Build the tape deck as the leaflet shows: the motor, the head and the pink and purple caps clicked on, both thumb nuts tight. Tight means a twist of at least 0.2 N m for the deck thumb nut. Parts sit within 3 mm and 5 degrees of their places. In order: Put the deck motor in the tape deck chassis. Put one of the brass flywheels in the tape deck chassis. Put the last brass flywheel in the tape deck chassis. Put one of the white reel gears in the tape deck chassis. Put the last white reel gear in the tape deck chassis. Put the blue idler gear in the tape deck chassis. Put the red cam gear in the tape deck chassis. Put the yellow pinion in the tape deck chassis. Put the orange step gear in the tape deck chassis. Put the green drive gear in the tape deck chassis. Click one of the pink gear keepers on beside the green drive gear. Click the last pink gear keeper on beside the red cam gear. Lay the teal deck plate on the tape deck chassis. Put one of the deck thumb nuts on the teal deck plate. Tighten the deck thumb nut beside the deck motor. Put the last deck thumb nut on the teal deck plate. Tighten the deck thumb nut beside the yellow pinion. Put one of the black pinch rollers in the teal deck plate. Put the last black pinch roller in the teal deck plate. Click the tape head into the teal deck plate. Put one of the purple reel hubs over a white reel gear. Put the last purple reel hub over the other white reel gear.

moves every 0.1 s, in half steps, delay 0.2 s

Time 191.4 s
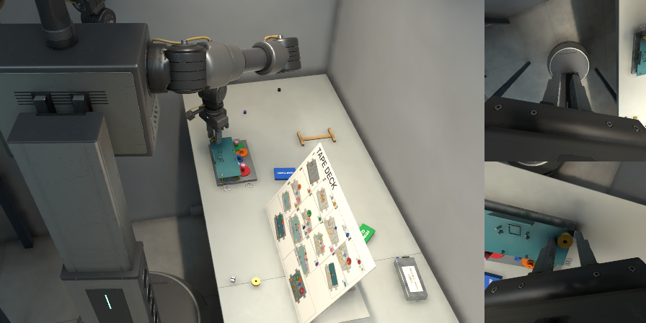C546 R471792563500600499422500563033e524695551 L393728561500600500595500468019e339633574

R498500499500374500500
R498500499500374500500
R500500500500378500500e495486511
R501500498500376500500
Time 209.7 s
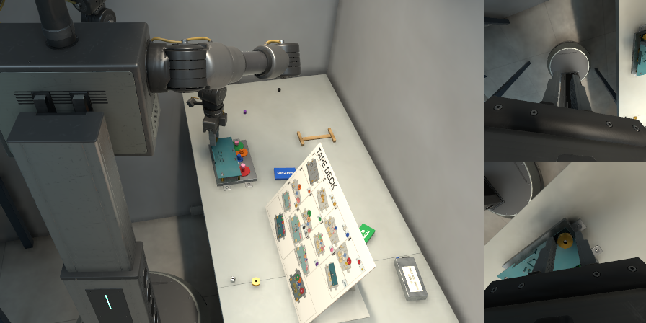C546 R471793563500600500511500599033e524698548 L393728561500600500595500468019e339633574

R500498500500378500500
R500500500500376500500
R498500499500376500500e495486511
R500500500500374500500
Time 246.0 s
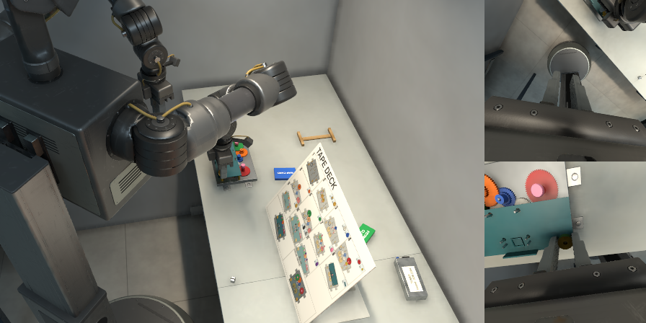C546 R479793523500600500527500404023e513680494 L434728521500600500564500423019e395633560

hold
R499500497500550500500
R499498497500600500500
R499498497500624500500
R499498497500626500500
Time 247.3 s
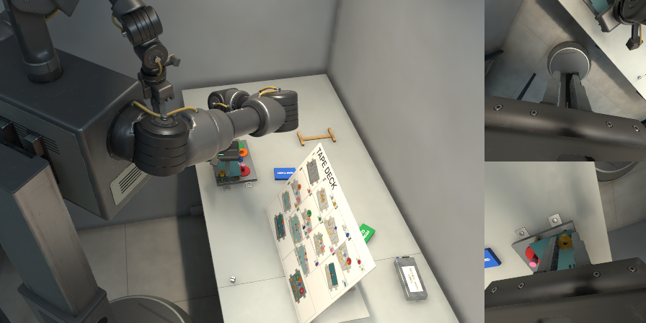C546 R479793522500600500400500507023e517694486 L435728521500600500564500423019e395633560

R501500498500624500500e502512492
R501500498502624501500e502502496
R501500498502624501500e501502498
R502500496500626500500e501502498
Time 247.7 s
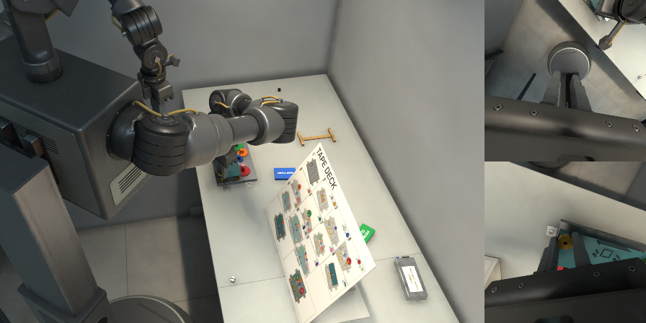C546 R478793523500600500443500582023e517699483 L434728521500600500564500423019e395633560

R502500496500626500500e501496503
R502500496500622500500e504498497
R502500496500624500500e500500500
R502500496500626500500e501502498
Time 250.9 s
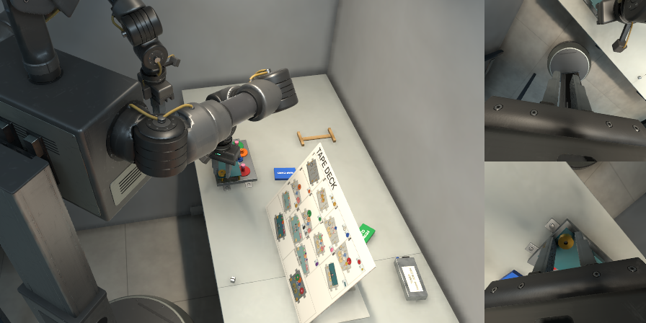C546 R479793522500600500402500518033e514683492 L435728520500600500564500423019e395633560

R499500497500376500500e499498502
R500500500498374499500e501502498
R500498500498376499500
R500500500500378500500e500498500
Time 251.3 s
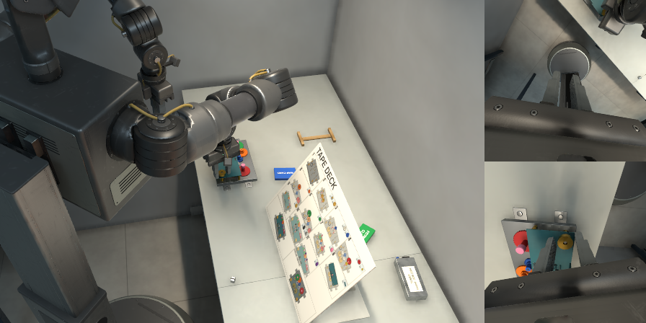C546 R479793522500600500426500433033e514683492 L435728520500600500564500423019e395633560

R500500500500376500500e504498497
R500500500500384500467e500502500
R500498500500426500500
hold
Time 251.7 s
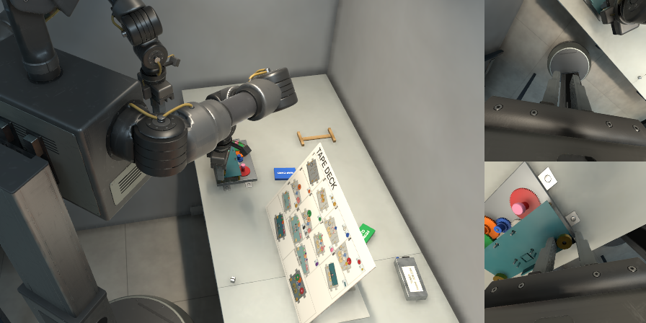C546 R479793522500600500495500400033e514683493 L434728520500600500564500423019e395633560

hold
R500500496498500499500
hold
hold
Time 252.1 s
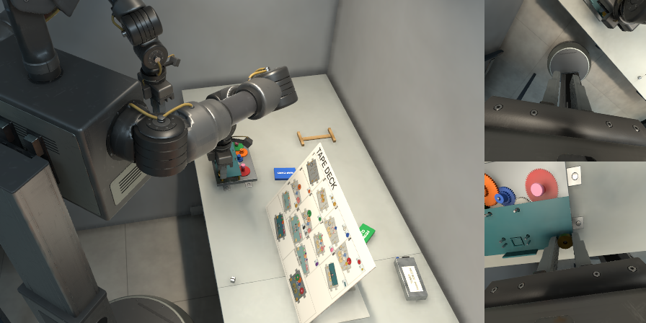C546 R479793523500600501527501404023e514682493 L434728521500600500564500423019e395633560

hold
R500500496500550500500
R500498496499600502500
R500498496499626502500
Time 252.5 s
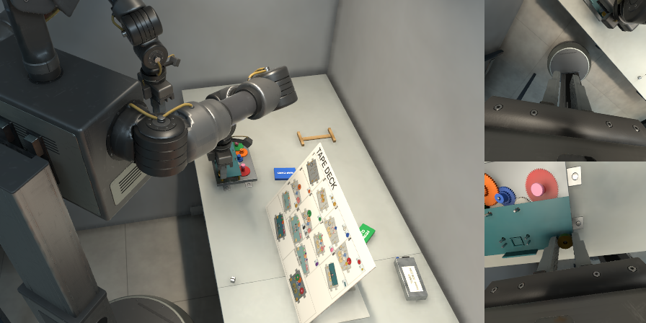C546 R479793523500600501516501401023e514683493 L435728521500600500564500423019e395633560

R500498496500626500500
R500498496500628500500
R500498496500628500500
R500498496500626500500
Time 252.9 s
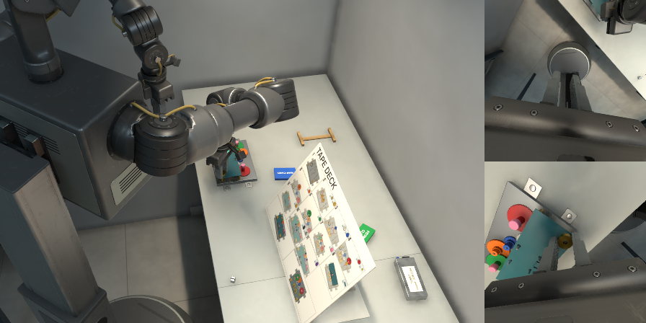C546 R479793523500600500433500426023e516690488 L435728521500600500564500423019e395633560

R500498496500626500500
R500498496500624500500
R502498496500626500500
R502498496500626500500
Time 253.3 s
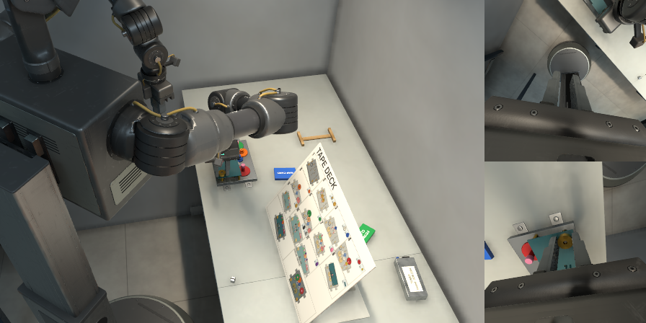C546 R479793523500600500400500495023e517695485 L435728521500600500564500423019e395633560

R502498496502626501500e503512490
R502498496502626501500e504500495
R502500496500628500500e503498499
R502500496500628500500e502504496
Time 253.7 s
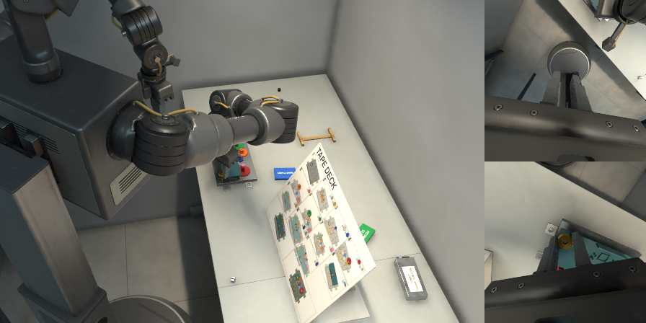C546 R478793523500600500442500581023e517699483 L434728521500600500564500423019e395633560

R502500496500626500500e503498499
R502500496500626500500
R502500496500626500500e501500498
R502498496500628500500e502500496
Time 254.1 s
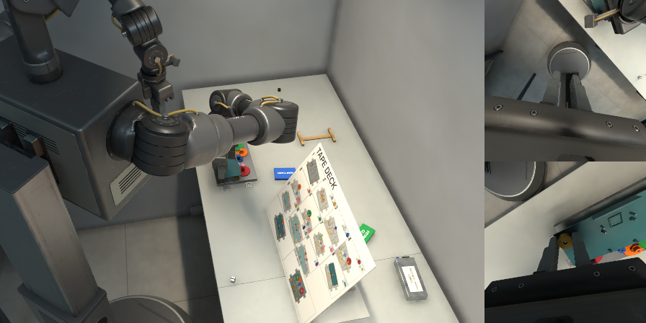C546 R478793523500600500528500596023e517700483 L434728521500600500564500423019e395633560

R502498496500626500500e502496501
R502498496500626500500e503498499
R500498496500628500500e502496501
R498500499500628500500
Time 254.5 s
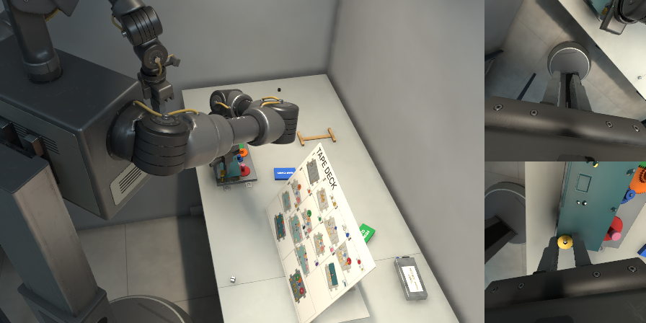C546 R479793522500600500592500539024e517700483 L435728521500600500564500423019e395633560

R500500500500618500500e500514491
R502500501500576500500
R502500501500532500500
hold
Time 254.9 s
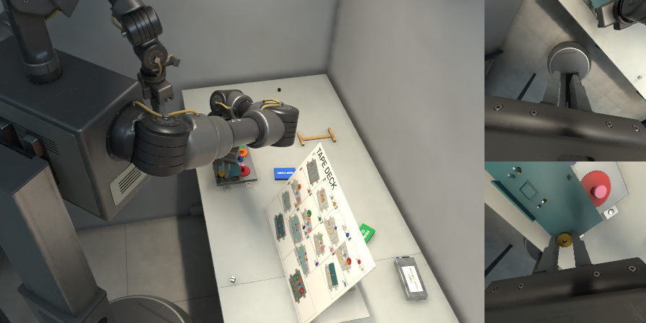C546 R478793522500600500593500464024e517702482 L434728520500600500564500423019e395633560

hold
R503500499501526498500
R503500499501546498500
R502500501500536500500
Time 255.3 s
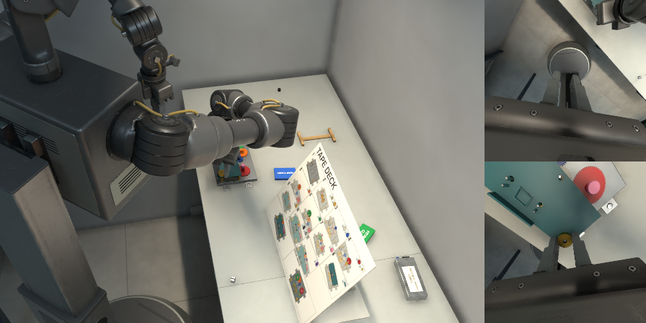C546 R478793522500600500590500456024e517702481 L434728520500600500564500423019e395633560

R503500499500516500500
hold
R503500499
R503500499500500500510
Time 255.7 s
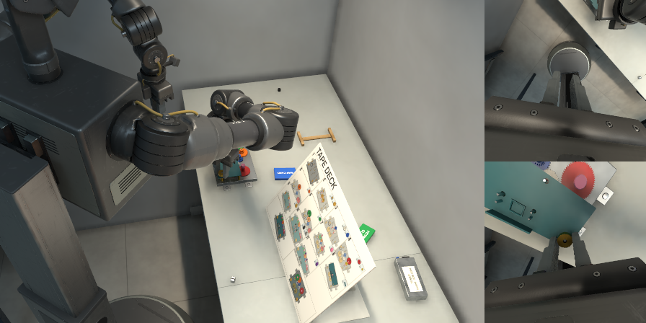C546 R478793522500600500582500443024e516703481 L434728520500600500564500423019e395633560

hold
hold
hold
hold
hold
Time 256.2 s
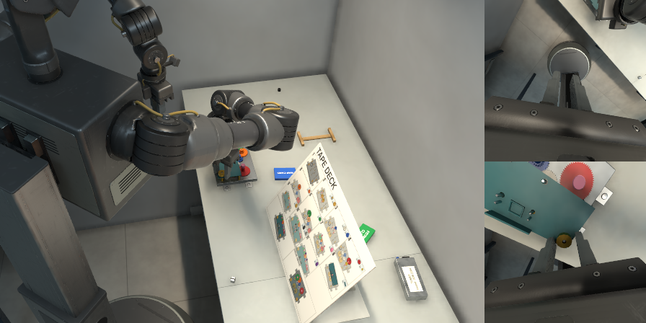C546 R479793522500600500582500442034e517703480 L435728520500600500564500423019e395633560

hold
hold
R501478498e507476508
R503456493500498500490e519452511
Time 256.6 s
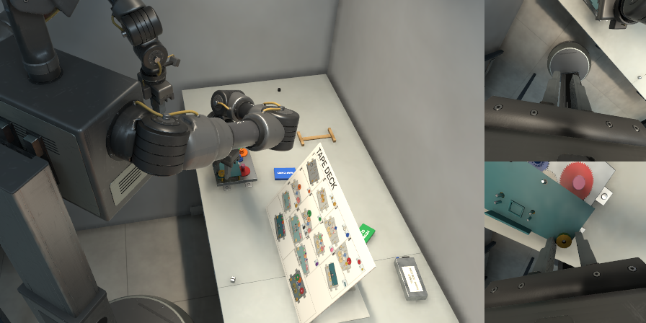C546 R479793522500600500582500442034e517703480 L434728520500600500564500423019e395633560

R517450468500488500500e538436496
R531462435500476500500e554448466
R543480410500468500500
R549500397498464499500
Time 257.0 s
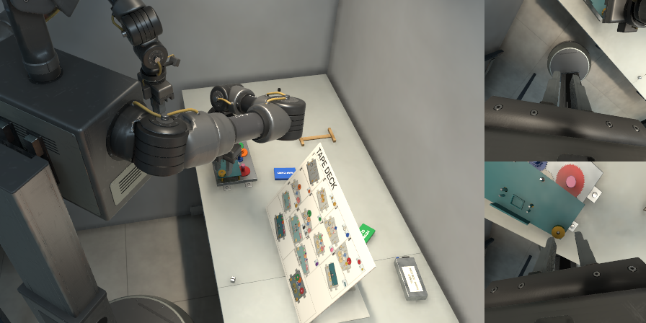C546 R481785518500600500585500447025e521695481 L434728521500600500564500423019e395633560

R551510398497464501500
R550514400499464502500
R542510416500468500500
R534508430500474500500
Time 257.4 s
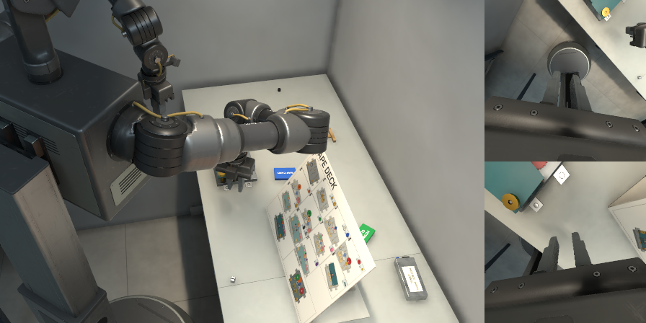C546 R492785495500600500596500474024e536692460 L435728520500600500564500423019e395633560

R523504451498482499500
R515504469498490499500e513492473
R506502487
hold
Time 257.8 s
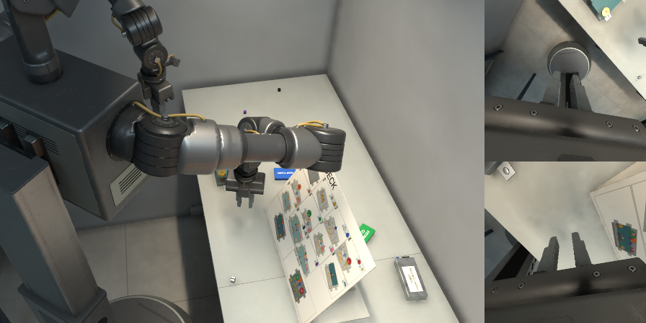C546 R498787483500600500599500488024e540691449 L435728520500600500564500423019e395633560

R499500502500500500500
hold
hold
B500500501
B503500506
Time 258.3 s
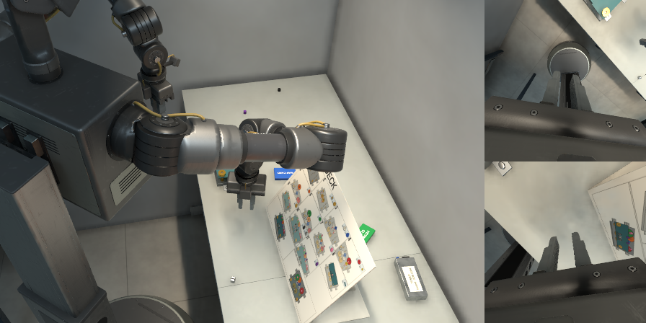C546 R498787483500600500599500488024e541690449 L435728520500600500564500423019e395633560

B510500516
B518500526
R498500508 B526501532
B532501538
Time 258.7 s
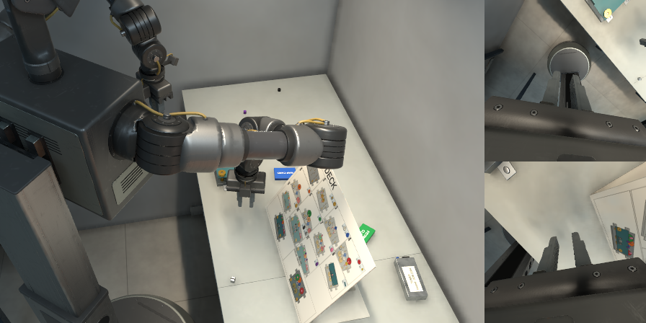C546 R498787487500600500600500491024e541690455 L433727522500600500567500425019e392633561

L499502506 B538501547
R499500502 B542501555
B546501563
R496500503 B549502569
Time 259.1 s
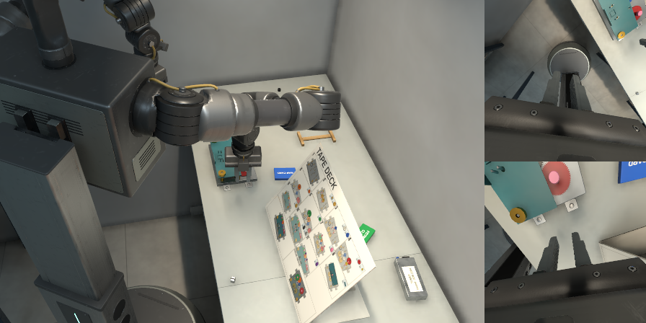C546 R495787515500600500600500506024e543690488 L426728541500600500577500436019e381633573

B551502573
B552502577
B551502576
R498498499 B549502576
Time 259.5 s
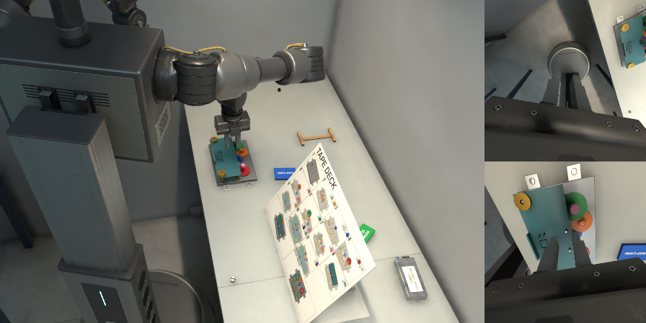C546 R485787555500600500596500527024e537690539 L412728565500600500588500453019e361633587

B546502571
B542502566
R500498496 L498498495 B538501561
B532501551
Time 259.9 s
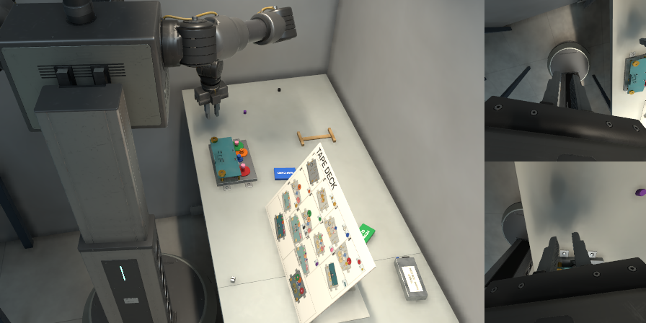C546 R466787593500600500588500547024e520690589 L392728587500600499596500474019e337633597

L502498496 B527501543
B519500531
R504498495 B511500518
L505498494 B504500509
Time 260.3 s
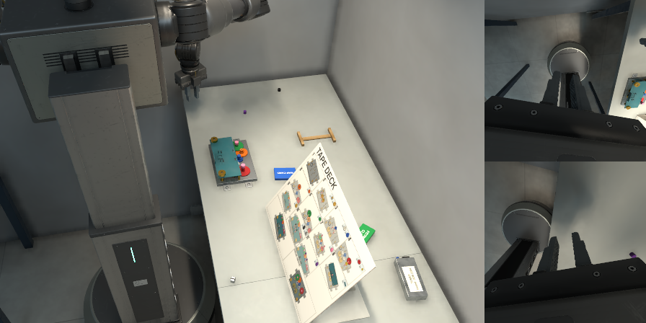C546 R445787618500600500579500561024e499690624 L374728600500600499600500490019e318633600

R505498494
L504498495
hold
hold
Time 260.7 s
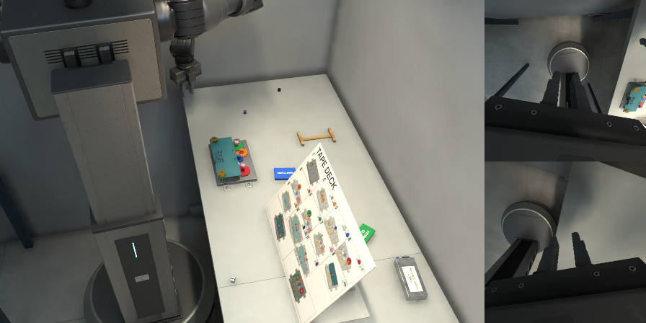C546 R444787620500600500578500563024e498690626 L373728600500600500600500492019e317633600

hold
hold
hold
R504500500
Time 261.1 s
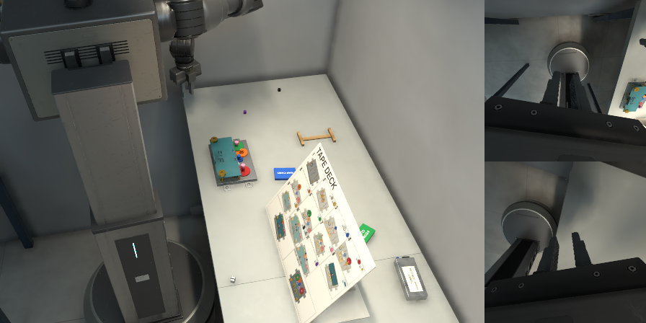C546 R443787620500600500578500563024e497690626 L372728601500600500600500492019e317633600

R523500507500494500500
R550502515500488500500
R581504526500482500500
R602506531500478500500
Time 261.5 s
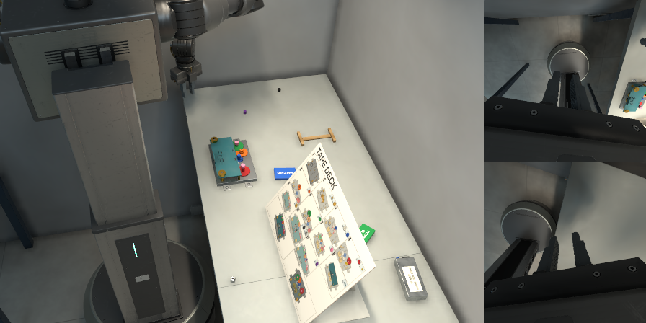C546 R446787621500600500576500565024e502689624 L372728601500600500600500492019e316633600

R614506535500474500500
R618506537500474500500e573468449
R615506538500474500500e563468452
R613506537500472500500e553474454
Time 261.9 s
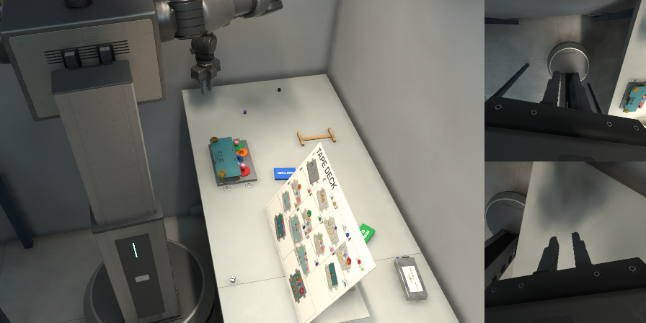C546 R468788628500600500564500577024e519684614 L372728601500600500600500492019e316633600

R615506538500472500500e545478457
R617506538500472500500e535484464
R616506536501474498500e527486471
R616506536503474499500e518490480
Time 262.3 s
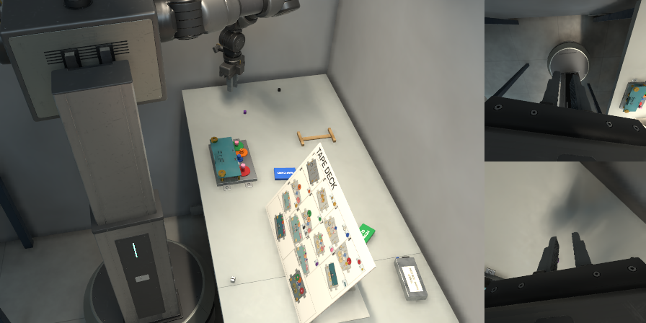C546 R489789635500600500550500586024e527680607 L372728601500600500600500492019e316633600

R617504538500472500500
R615504538500472500500
R602506533501476498500
R586504528501480498500
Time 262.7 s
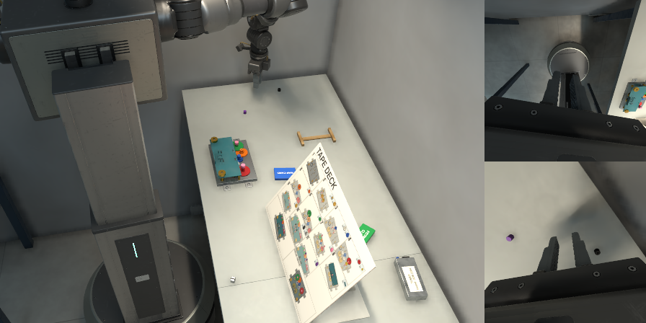C546 R517791643500600499530501595024e531678602 L372728601500600500600500492019e317633600

R560502518501486498500
R535502510501492498500
R515500505
R504498502500498500500
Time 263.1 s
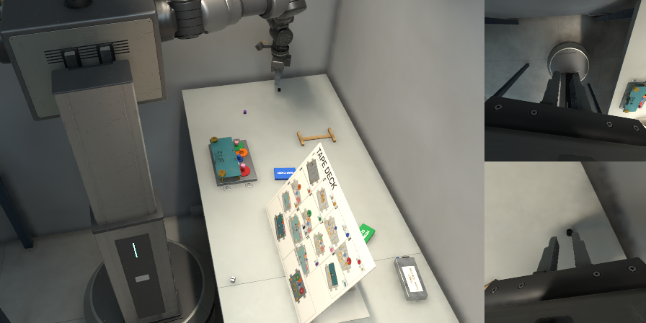C546 R533792648500600500518500598024e530679603 L372728601500600500600500492019e317633600

hold
R500500500
R500504500
R498518499
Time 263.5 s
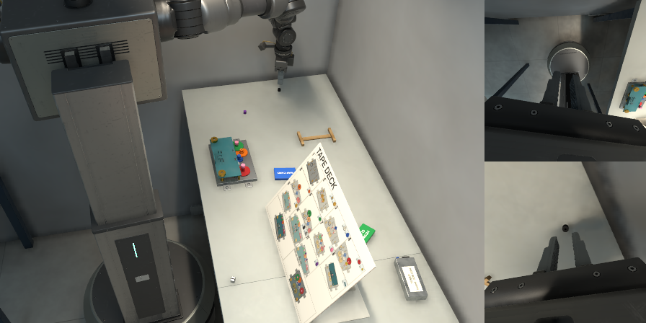C546 R534792649500600500516500599024e529679603 L372728601500600500600500492019e317633600

R497534501
R497542501
R496542503
R498532499
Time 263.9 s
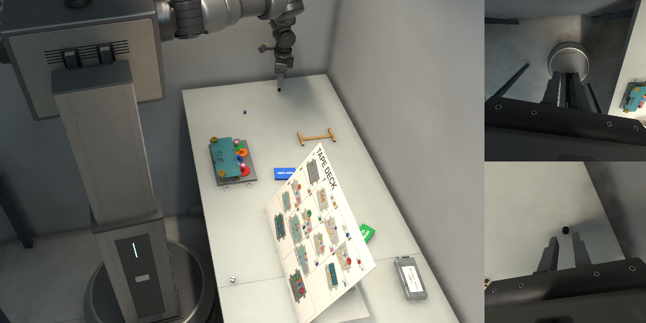C546 R534795649500600500517500599024e528682605 L372728601500600500600500492019e317633600

R498520499
hold
hold
hold
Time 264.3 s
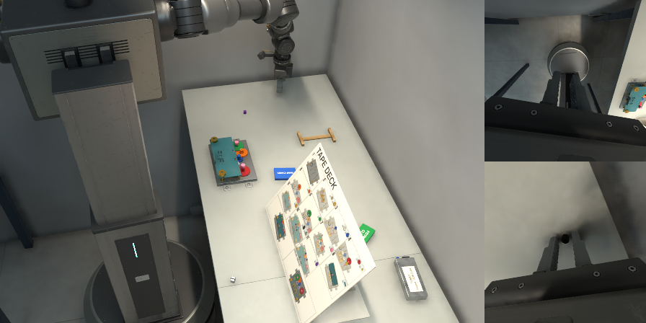C546 R534802649500600500517500599024e524687606 L372728601500600500600500492019e317633600

R500500500500500500476
R500500500
hold
hold
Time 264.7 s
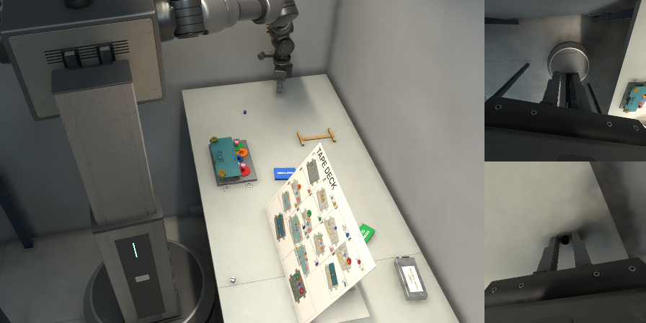C546 R534803649500600500517500599024e524688607 L372728601500600500600500492019e317633600

hold
hold
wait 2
R500472500
R492444498500498500500
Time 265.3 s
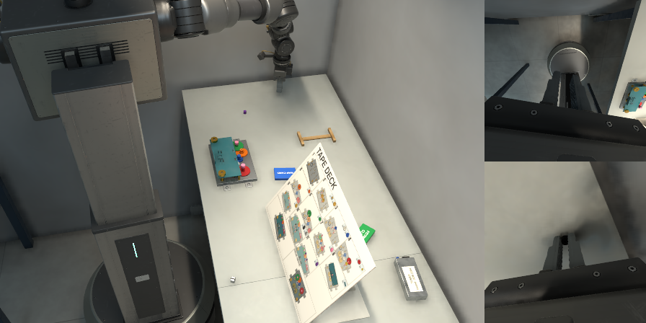C546 R534803649500600500517500599011e524688607 L372728601500600500600500492019e317633600

R461432488500490500500
R424438477500482500500e529448481
R394458471500474500500e516464490
R380482469499470502500e500486504
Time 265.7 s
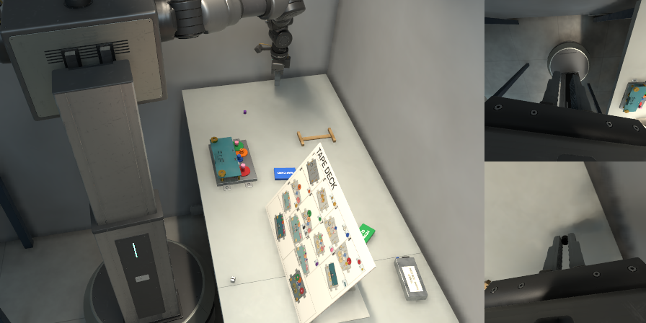C546 R529792648501600500512500599011e529681604 L372728601500600500600500492019e317633600

R372494467499468502500e488498516
R370496466499468502500e478502527
R374496466500470500500
R372496465500468500500
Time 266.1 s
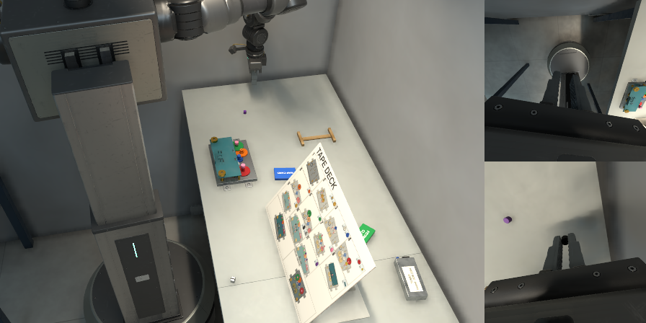C546 R504788641500600501491499600011e530676604 L372728601500600500600500492019e316633600

R373496464498468499500
R371496465497468501500
R373496468499470502500e428518558
R376496467500470500500e418518560
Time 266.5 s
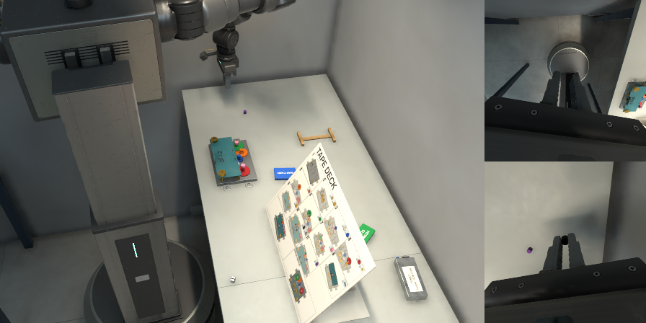C546 R477787634501600500468500595011e522679612 L372728600500600500600500492019e317633600

R386496470500472500500e413518556
R398496471500474500500e418516547
R428496479500482500500
R457498488499490502500
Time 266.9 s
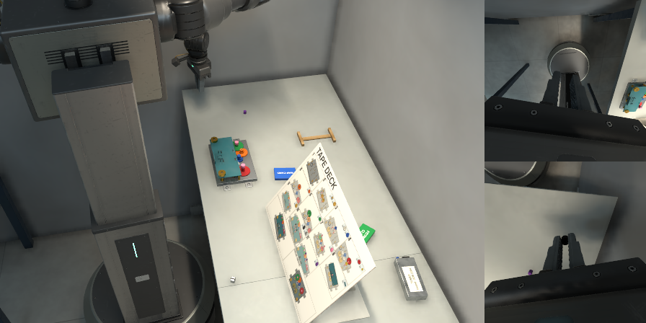C546 R450786627500600500447500585011e501683627 L372728601500600500600500492019e317633600

R481500493
hold
R500500500500500500500
hold
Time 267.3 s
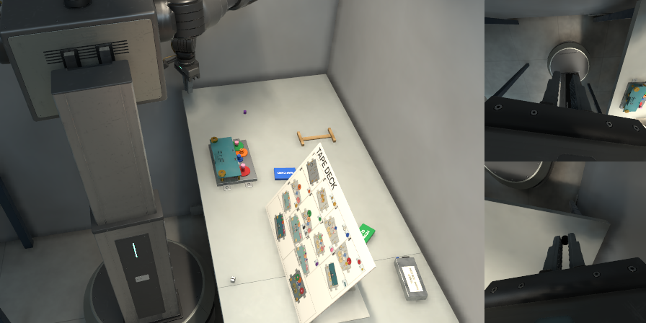C546 R444786625500600500443500582011e496684629 L372728601500600500600500492019e317633600

hold
B497500493
B492500481
R505500498 B487500467
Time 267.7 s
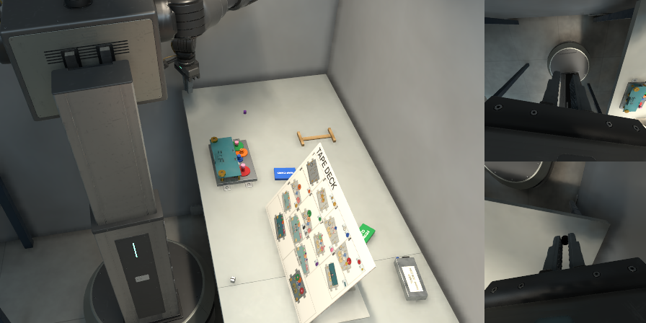C546 R444786625500600500443500582011e496684629 L372728601500600500600500492019e317633600

L507498495 B482501454
R507498495 B477501443
L504498495 B473502434
R500498496 L502498496 B471502429
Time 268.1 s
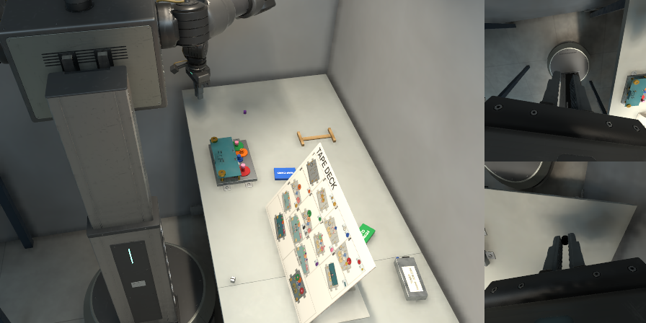C546 R460786611500600500454500589011e513684607 L386728596500600499598500479019e330633603

B469502424
B468502424
B468502424
B470502427
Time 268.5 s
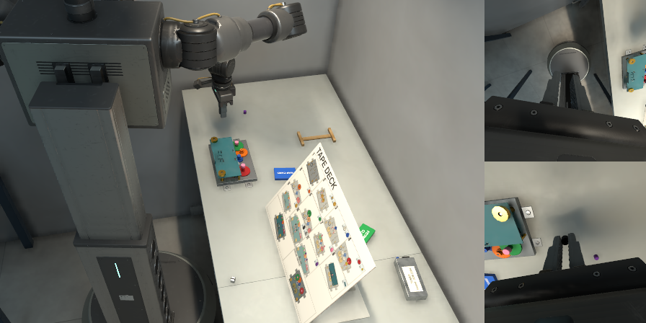C546 R483786582500600500474500597011e533684567 L407728584500600500591500459019e354633602

B473502433
B476502442
B481501454
B486501466
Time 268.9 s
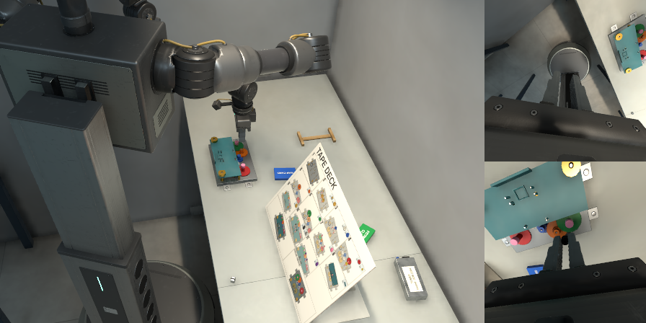C546 R496786554500600500493500600011e542684536 L422728570500600500582500443019e371633599

R497500505 B491501477
L497502505 B496500489
R497500505 L497502505 B499500491
B500500485
